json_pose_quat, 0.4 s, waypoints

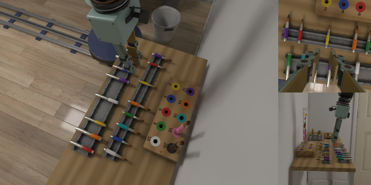R 587 451 925, 1 18 -98, 100 -2 0, 26. Camera 882 595 1427, -36 -15 -92, -37 93 -1
{"arm": {"position": [0.587, 0.451, 0.925], "rotation": [0.064, -0.711, -0.697, -0.067], "gripper": 0.026}}

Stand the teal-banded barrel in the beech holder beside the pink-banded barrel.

{"arm": {"position": [0.524, 0.403, 0.885], "rotation": [-0.106, -0.705, -0.693, 0.107]}}
